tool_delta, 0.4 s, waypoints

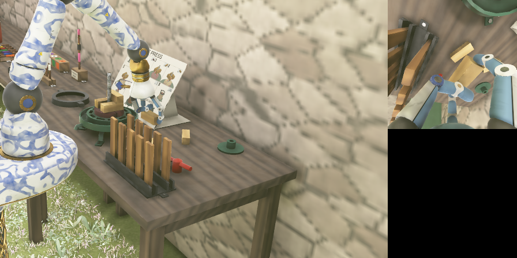R -127 621 1551, 12 99 9, 78 -15 61, 76, tips 0 29 102, 47 26 146, -47 27 146. Base. Camera 764, 3 39 92, 100 -8 0

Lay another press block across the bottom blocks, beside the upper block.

R628438470501500502485t500499499i475497497m525498497 B500500500
